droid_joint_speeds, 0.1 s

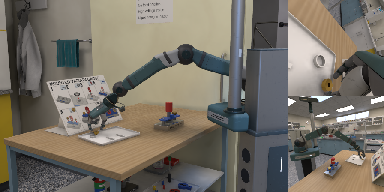R joints -68 61 63 15 -31, 344 701 35, 34 1 -94, -5 100 0, 20, tips 15 22 124, 15 72 125, 7 43 74. Torso joints 609. Base. Camera -1207 927 455, 94 -29 -16, -30 -96 -1

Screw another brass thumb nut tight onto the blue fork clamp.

[0.01, 0.05, -0.04, 0.00, -0.01, 0.79, 0.000, 0.000, 0.000, 0.000, 0.000, 0.000, 0.000, 0.000, 0.000, 0.000, 0.000, 0.000, 0.00]
